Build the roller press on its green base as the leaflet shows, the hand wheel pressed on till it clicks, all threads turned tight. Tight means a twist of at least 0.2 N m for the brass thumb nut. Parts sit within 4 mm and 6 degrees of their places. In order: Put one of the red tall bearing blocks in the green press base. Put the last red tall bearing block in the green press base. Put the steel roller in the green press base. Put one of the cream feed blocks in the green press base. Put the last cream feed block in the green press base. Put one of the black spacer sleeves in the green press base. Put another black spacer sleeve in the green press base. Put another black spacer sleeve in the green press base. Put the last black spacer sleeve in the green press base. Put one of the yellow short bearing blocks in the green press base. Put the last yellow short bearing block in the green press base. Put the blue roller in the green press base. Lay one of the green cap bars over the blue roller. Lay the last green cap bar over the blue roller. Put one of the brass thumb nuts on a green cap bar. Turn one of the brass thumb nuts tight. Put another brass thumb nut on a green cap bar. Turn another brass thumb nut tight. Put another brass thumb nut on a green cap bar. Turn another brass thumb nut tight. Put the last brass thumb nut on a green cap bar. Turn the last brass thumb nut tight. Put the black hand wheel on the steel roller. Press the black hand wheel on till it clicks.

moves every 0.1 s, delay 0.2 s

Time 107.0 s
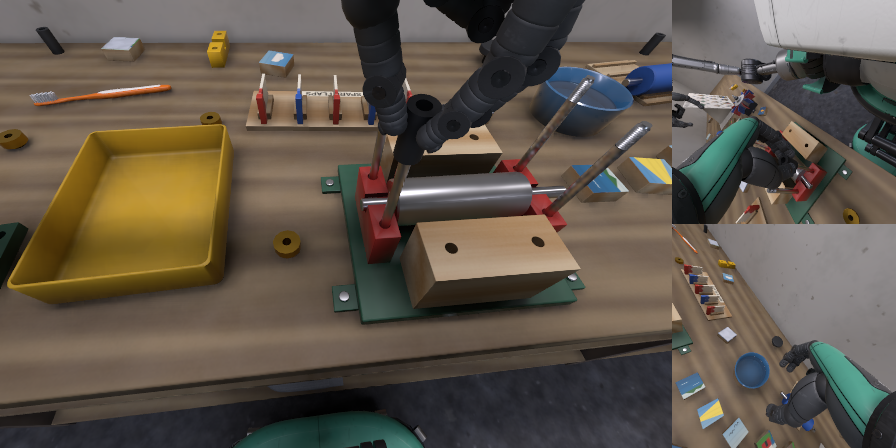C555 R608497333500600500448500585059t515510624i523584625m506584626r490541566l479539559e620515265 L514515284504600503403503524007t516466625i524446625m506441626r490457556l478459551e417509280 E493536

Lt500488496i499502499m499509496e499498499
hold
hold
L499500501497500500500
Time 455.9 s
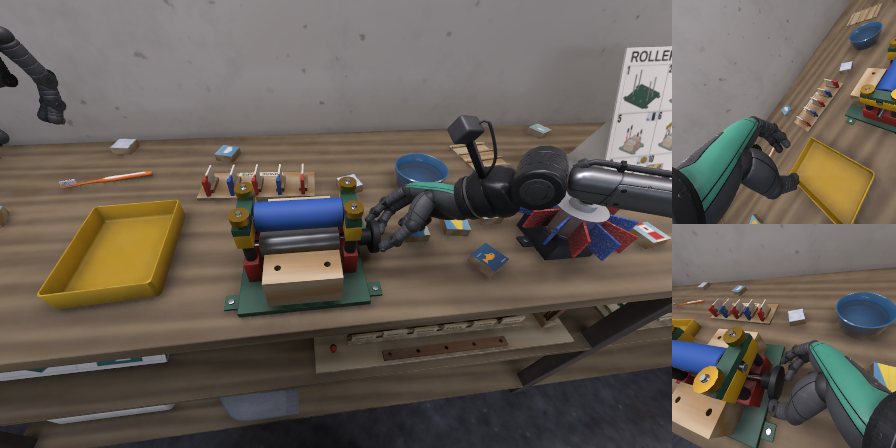C546 R522578328433570474489525596053t514514624i523593626m506570623r490541558l478541553e623525263 L415531326500600500468500405040t515481624i524426626m506426625r490460566l478461560e376517234 E493536

Ri500497499r500499503
Rt501505500i500499500m500497501r500500504l501499504
Ri500494500
Ri500489500m500495500
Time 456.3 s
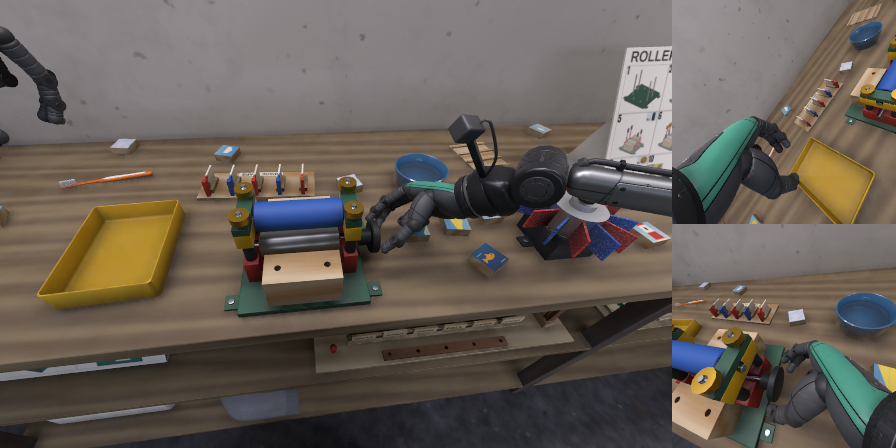C546 R522578328433570474489525596062t514510624i523592625m506582625r490539563l479539557e623525264 L415531326500600500468500405040t515481624i524426626m506426625r490460566l478461560e376517234 E493536

Rt500504500i500488500m500495500
Ri501488500
Rt500503500i500495500
Rt500503500i500498500m500498499
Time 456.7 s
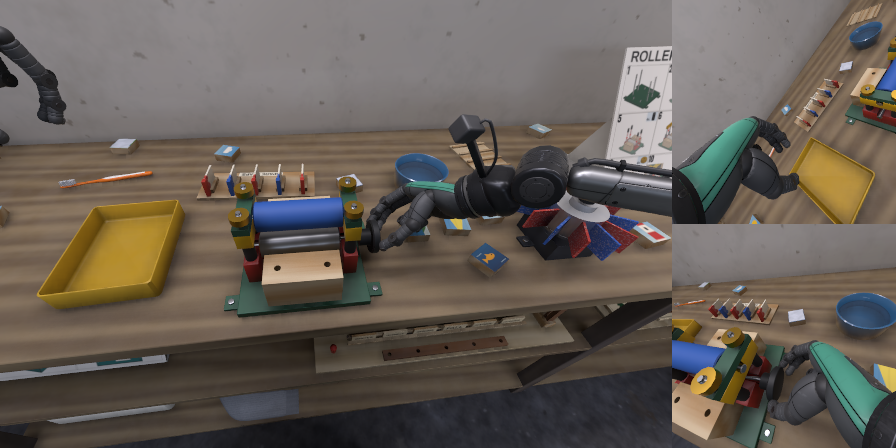C546 R522578328433570474489525596050t515515624i523582625m506577625r490540566l479539560e623525263 L415531326500600500468500405040t515481624i524426626m506426625r490460566l478461560e376517234 E493536

Rt501521496i499491499m500490497r500501498l500501498
Rt503536489i498483497m500483494r500500497l500500497
Ri498481496r500500497
Rt504526492i498481497m500490498r500500497l501500497
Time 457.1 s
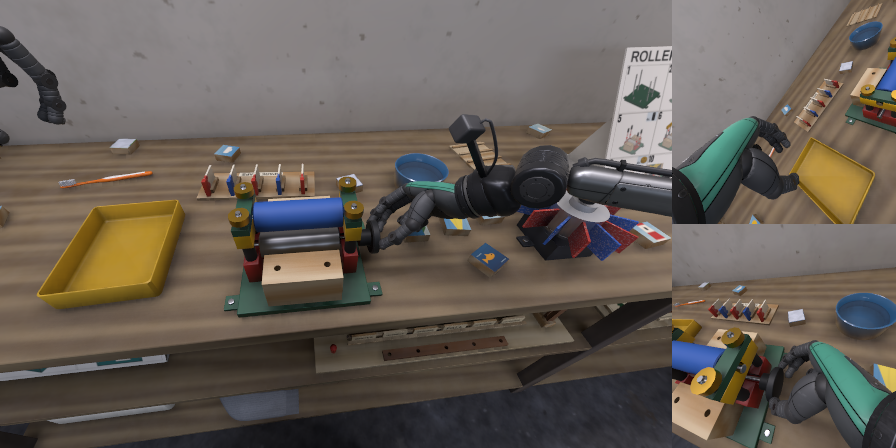C546 R522578328433570474489525596035t514523624i524578625m506569624r490540565l479539558e623525263 L415531326500600500468500405040t515481624i524426626m506426625r490460566l478461560e376517234 E493536

Rt504517496i499484498m500500502r500500497
Rt504510498i499488498m500505503r500500497l501501498
Rt503506499i499490499m500507503r500500497l500500498
Rt503503499i499492499m500506502l500500498
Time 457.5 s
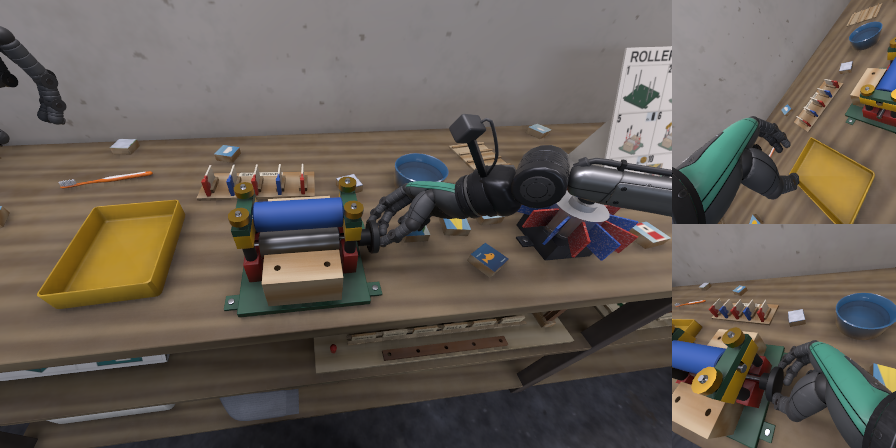C546 R522578328433570474489525596027t513526624i524578626m506558621r490540561l479539555e623525263 L415531326500600500468500405040t515481624i524426626m506426625r490460566l478461560e376517234 E493536

R495500499t502502500i499493500m500505502r500501497l500500498
R491500498t502501500i499495500r500501499l500501499
R488500497t503501500m500503501r499502500l500501500
R485501497t505501500i500497499r499501502l500501502
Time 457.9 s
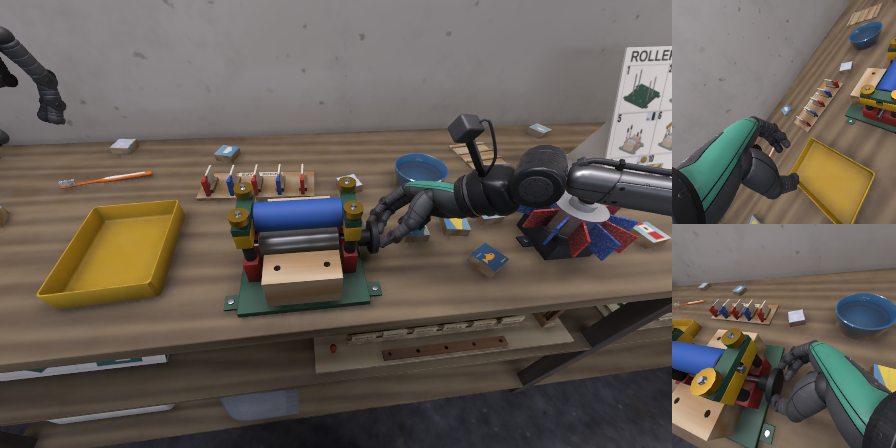C546 R522578328433570474489525596033t513523624i524577626m506566624r490541558l479540553e623525264 L415531326500600500468500405040t515481624i524426626m506426625r490460566l478461560e376517234 E493536

R483501496t506500500r500500502l500500502
R482501495t505500501r500499503l500499503
Ri500498500
Rm501503502r500500502
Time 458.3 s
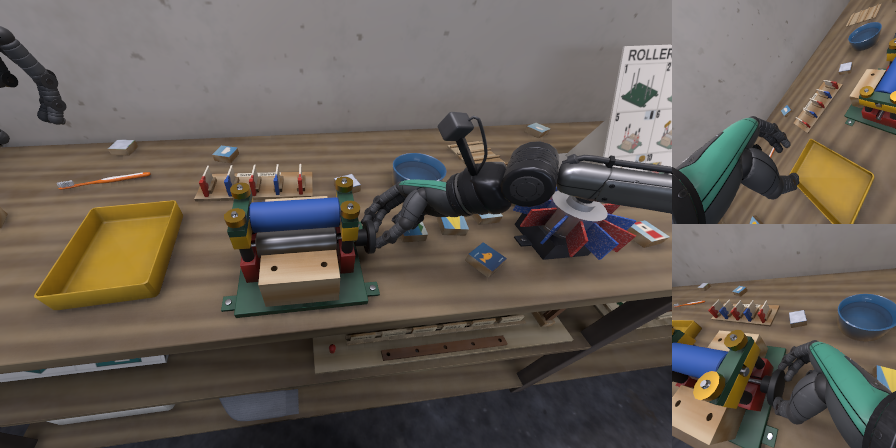C546 R519578328433570474489525596034t509522623i523576625m505566623r490541560l478541554e621524266 L415531326499600500468500405040t515481624i524426626m506426625r490460566l478461560e375517234 E493536

R484502494r500500502l501500501
Rl501500501
R485502494t507500501i500499500m501504502l501500501
R493502495t508497501i500501500m501507503r500500501l500500501
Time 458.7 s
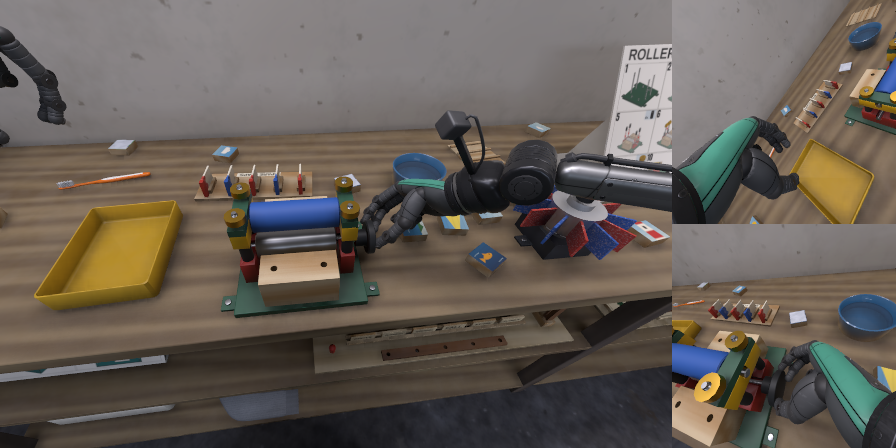C546 R519578329434570474489525596034t507521623i523575625m504565623r490541563l479540557e620524266 L415531326499600500468500405040t515481624i524426626m506426625r490460566l478461560e375517234 E493536

R501502496t508492501i500505500m501514503r500500502l500500502
R503502497t507488501i500507500m501517502r500500502
R502501498t506487501i500507500m501516501r500500502
Rt506488501i500504500m501509500l500500501
R500500500500500500500t502496500m501503500
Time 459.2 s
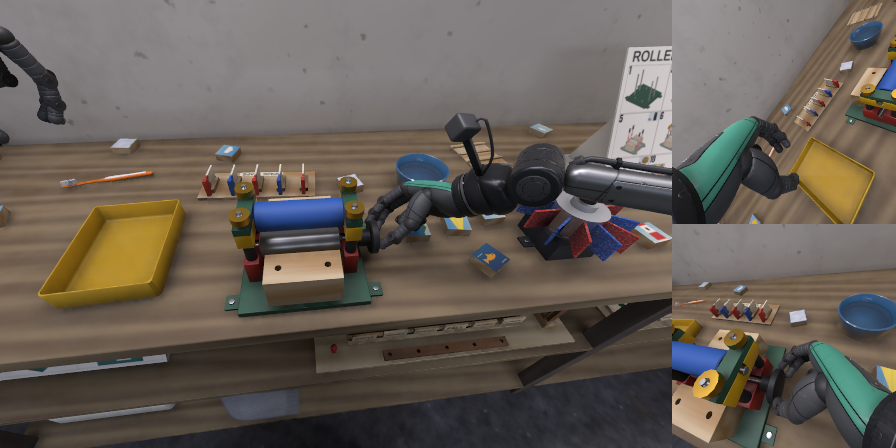C546 R521578328433570474489525596040t510521623i524579625m505573625r490541564l479539558e622525264 L415531326500600500468500405040t515481624i524426626m506426625r490460566l478461560e376517234 E493536

R496500499t500499500m501500500
R493500499t499501500m500499500
hold
Rt500501500
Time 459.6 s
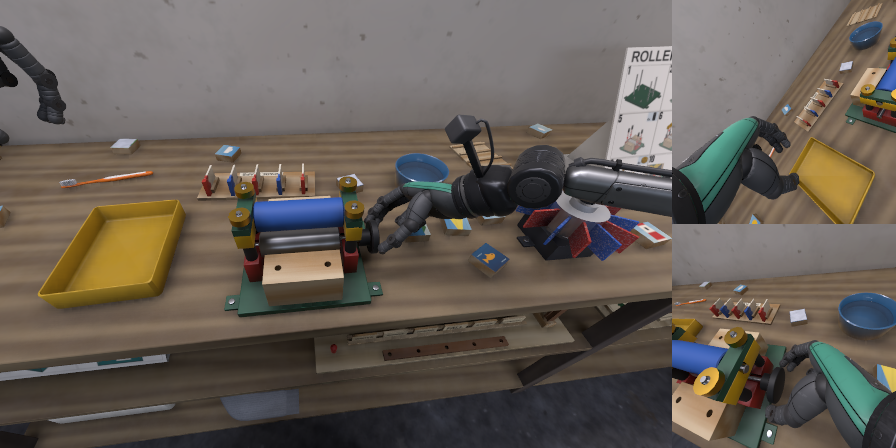C546 R521578328433570473488526596061t516508624i524584625m507585625r490541566l478539559e622525264 L415531326500600500468500405040t515481624i524426626m506426625r490460566l478461560e376517234 E493536

hold
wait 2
Rt500503500i500497500m500497500
Rt500505500i500495500m500492500
Rt500505500i500495500m500495500
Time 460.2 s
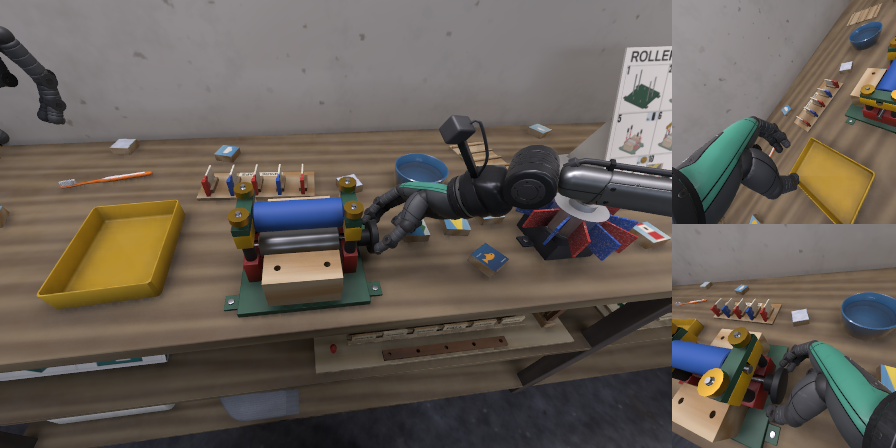C546 R520578327433570473488525596060t515509624i524584625m506584625r490541566l478539559e622525265 L415531326500600500468500405040t515481624i524426626m506426625r490460566l478461560e376517234 E493536

Rt500504500i500495500m500500501
Rt500504500i500501500m500501500
Rt500501500i500499500m500499500
Rt501522496i499488499m500488497r500500499l501500499
Rt504543485i498476495m499477492r500500497l501500497
Rt507556473i497468491m499470488
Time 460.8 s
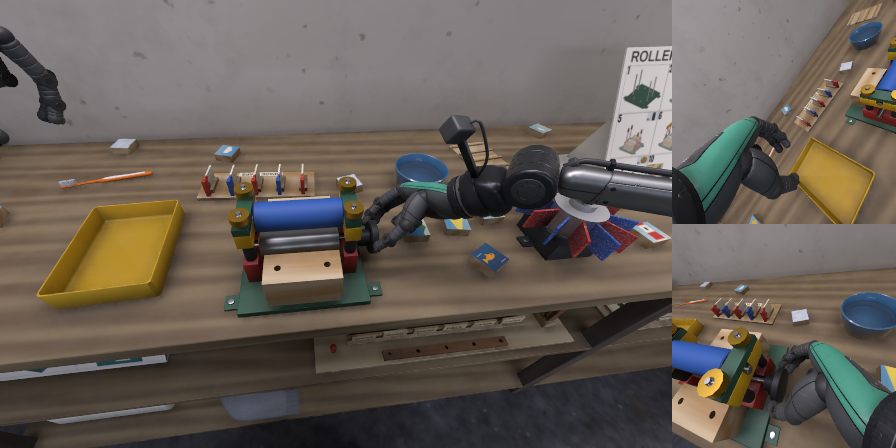C546 R520578327433570473488525596051t515515624i524581625m506581626r490541566l478539559e622525265 L415531326500600500468500405040t515481624i524426626m506426625r490460566l478461560e376517234 E493536

Rt506554474m499471489r500500497
Rt506552476i496469491m500473491r500500497l501500498
Rt505547480i496473493m501476492l501500498
Rt504540486i497477495m502479495r500500497l500500498
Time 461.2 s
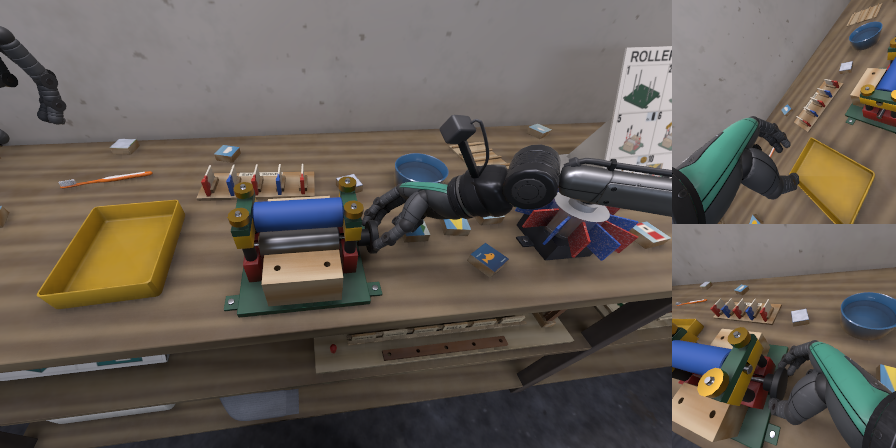C546 R520578327433570473488526596044t515519624i525578625m505577624r490541563l479539557e622525265 L415531326500600500468500405040t515481624i524426626m506426625r490460566l478461560e376517234 E493536

R502500500t502532490i498481496m502484496l500500498
R504500500t501524494i498485498m501488498r500501497l500500498
Rt499515497i498489499m501492499l500501498
R502500500t498510498i498492499m501495499r500501497l500501498
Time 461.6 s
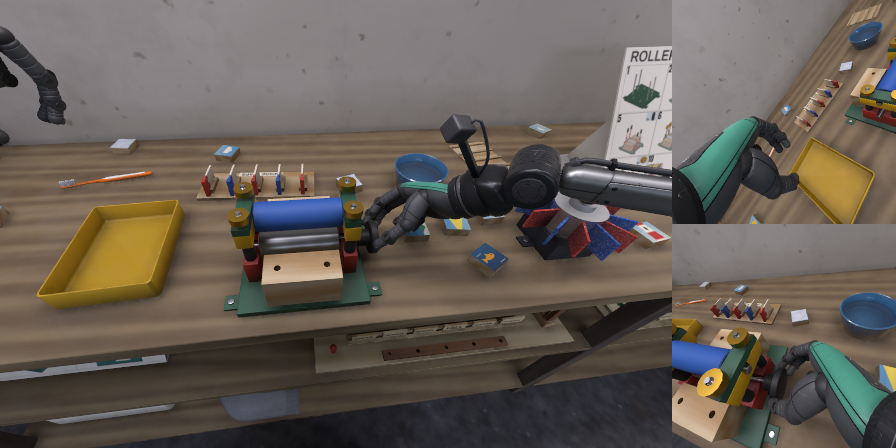C546 R520578328433570474489526596045t516518624i524579625m505577625r490541560l479540554e622525265 L415531326500600500468500405040t515481624i524426626m506426625r490460566l478461560e376517234 E493536

Rt498507499i498493499m501497499
Rt498509499i498491499r499501499l500501499
Ri499493499m501497499
Rt500504500i500498500m500499500r500500501
Rt500500499i500501500m500501500l500499501
Rt500499500i500502500m500502500
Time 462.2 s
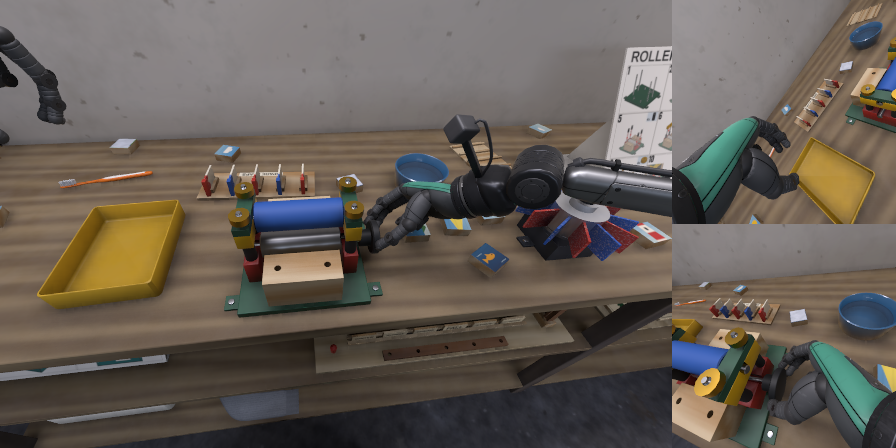C546 R521578328433570474489525596047t516516625i524579626m506577625r490542557l478541551e623525264 L415531326500600500468500405040t515481624i524426626m506426625r490460566l478461560e376517234 E493536

Rt500498500i500502500m500502500
Rt500497500i500502500m500503500
Rt500494500i500505500m500506500r500499501l501500501
Rt499490500i499509500m500510500r500499504l501499502
Rt499492500i499506500m500508500l501499505
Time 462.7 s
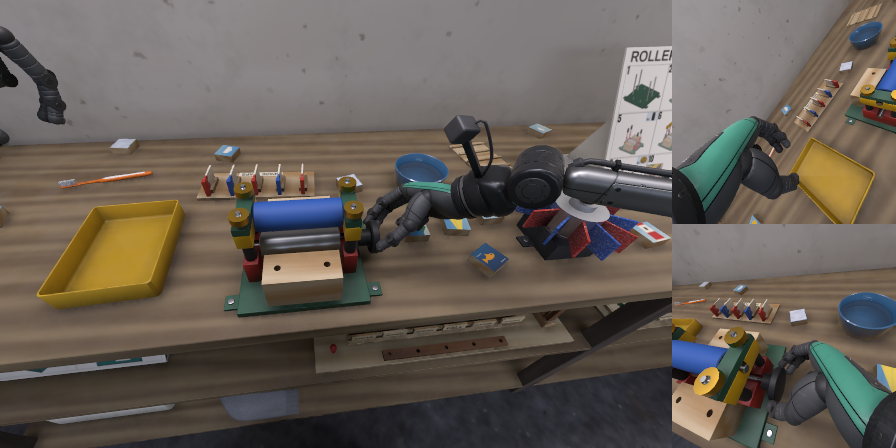C546 R521578328433570473488526596053t516514624i525582626m506580625r490542557l478540552e623525264 L415531326500600500468500405040t515481624i524426626m506426625r490460566l478461560e376517234 E493536

Ri499502500
Rt499499500r500500502l500499503
Rr500500502l500500502
Rr500500502l500500502
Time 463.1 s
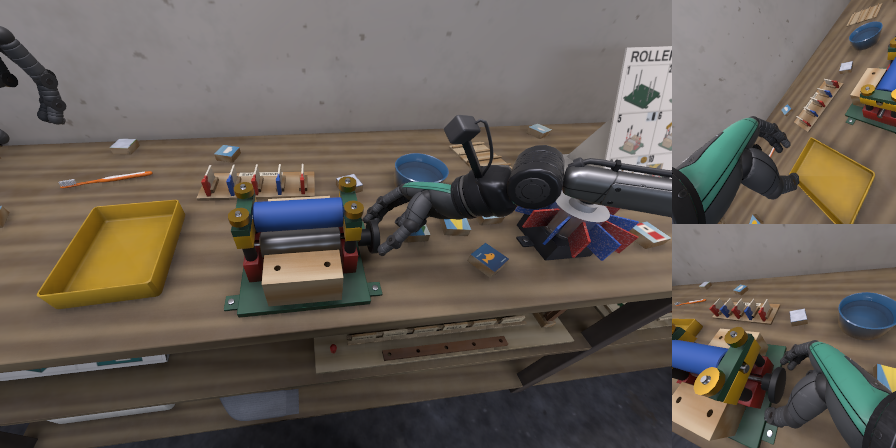C546 R521578328433570473488525596069t515505624i523589626m506588625r490541562l479539557e623525264 L415531326500600500468500405040t515481624i524426626m506426625r490460566l478461560e376517234 E493536

Rr500500502
R500499500r500500502l500500501
Rr500500502
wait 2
R501498500
R505492502
R510485504
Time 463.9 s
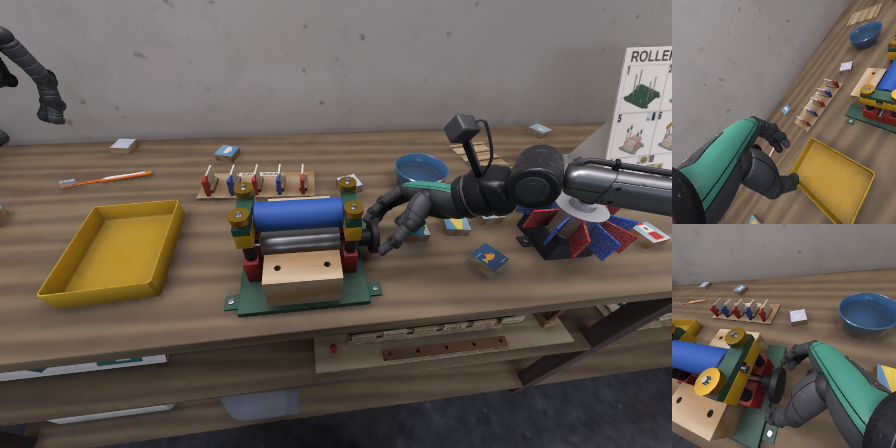C546 R521578328433570473488525596069t515505625i523589626m506589625r490540566l478539559e623525264 L415531326500600500468500405040t515481624i524426626m506426625r490460566l478461560e376517234 E493536

R515478506501499499500
R519473507503497497500
R526466509507493491500
R532461512511489485500
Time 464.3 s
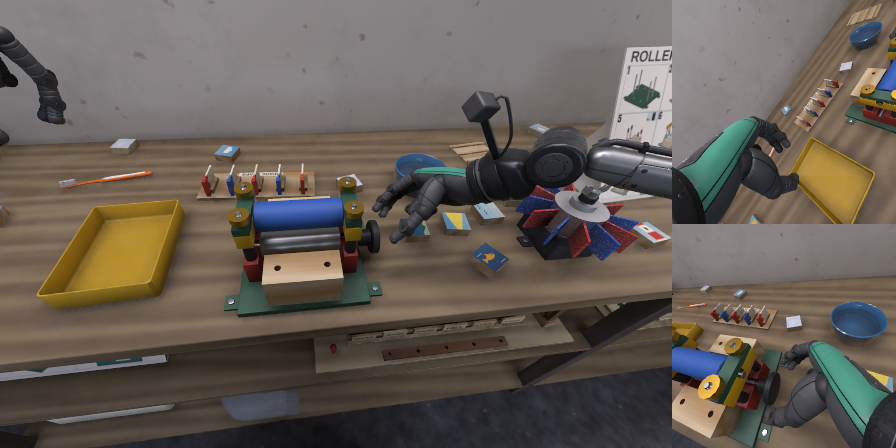C546 R526571330434571474488525596069t515505625i523589626m506589625r490540566l478539559e624525262 L415531326500600500468500405040t515481624i524426626m506426625r490460566l478461560e376517234 E493536

R537457513514485481500e500489498
R539456513515483479500e498487499
R540455513516483479500e497486500
R539457513516483479500
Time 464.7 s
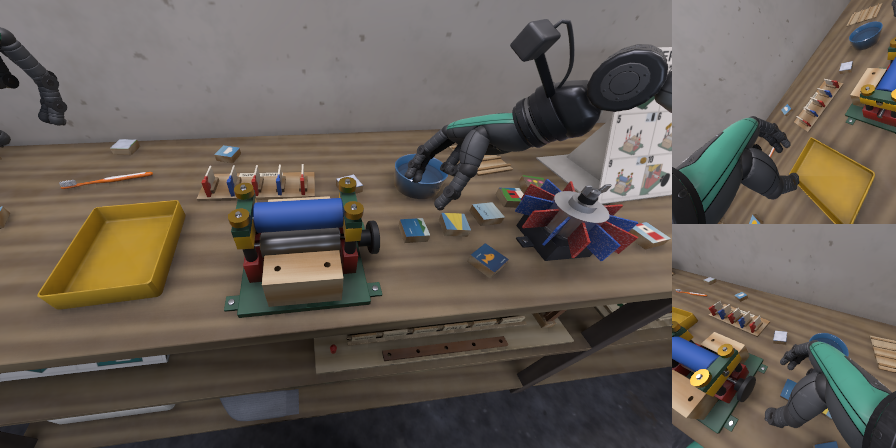C546 R540557335456587477476513596069t515505625i523589626m506589625r490540566l478539559e625523259 L415532326500600500468500405040t515481624i524426626m506426625r490460566l478461560e376517234 E493536

R537458513515484479500
R534461512514485481500
R527471509511489485500
R518481505508493490500
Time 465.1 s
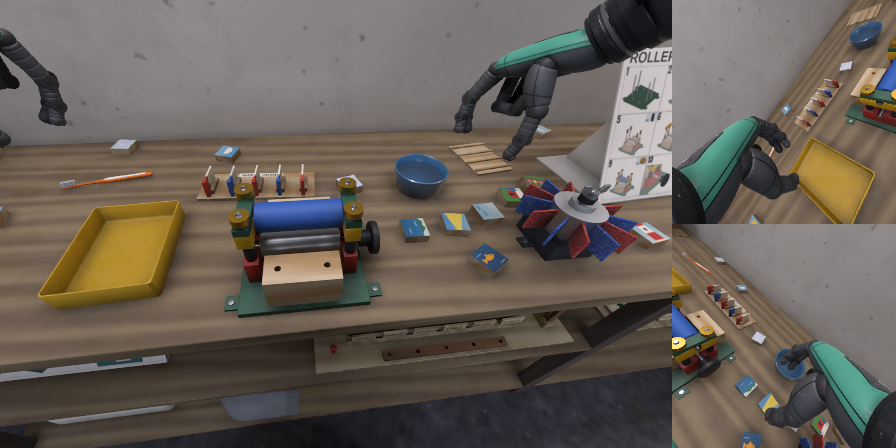C546 R557539341487599491456502590069t515505625i523589626m506589625r490540566l478539559e624518259 L415531326500600500468500405040t515481624i524426626m506426625r490460566l478461560e376517234 E493536

R509491502504496495500
R503496501
hold
hold
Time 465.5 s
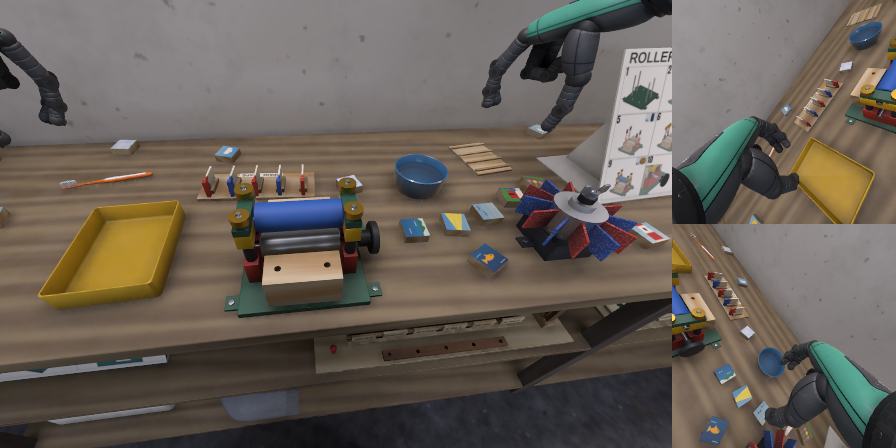C546 R564532343499600500448500585069t515505625i523589626m506589625r490540566l478539559e624516260 L415531326500600500468500405040t515481624i524426626m506426625r490460566l478461560e376517234 E493536

hold
hold
hold
R500500500
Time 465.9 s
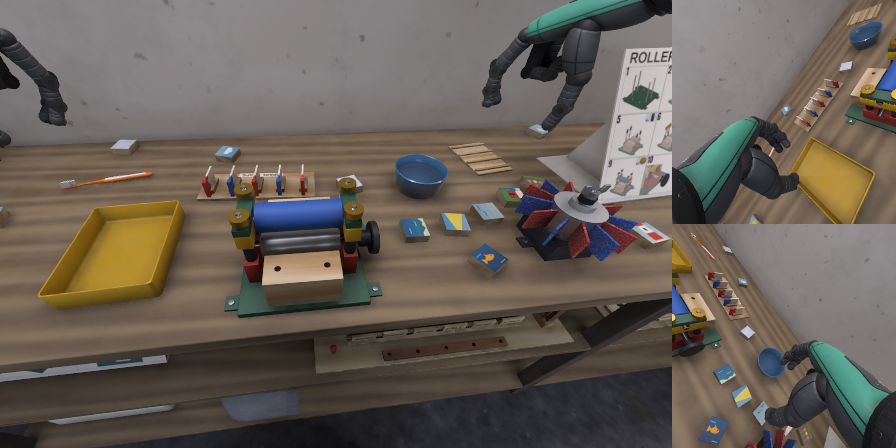C546 R564532343499600500447500585069t515505625i523589626m506589625r490540566l478539559e624516260 L415531326500600500468500405040t515481624i524426626m506426625r490460566l478461560e376517234 E493536

hold
hold
hold
hold
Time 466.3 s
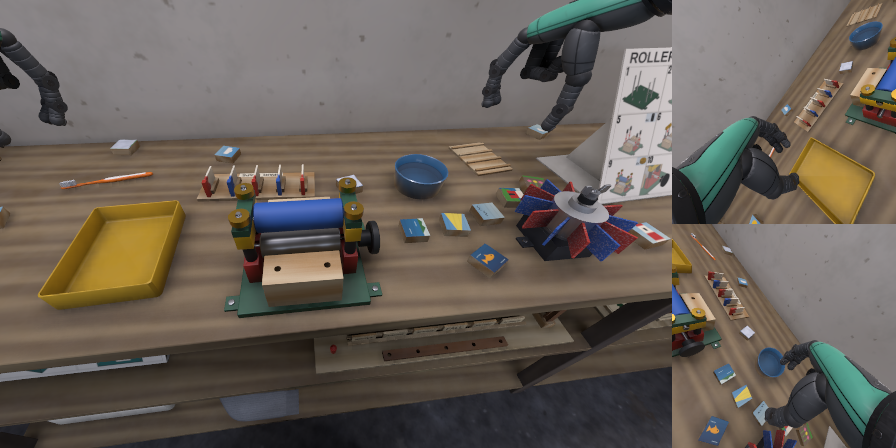C546 R564532343499600500447500585069t515505625i523589626m506589625r490540566l478539559e624516260 L415531326500600500468500405040t515481624i524426626m506426625r490460566l478461560e376517234 E493536

done
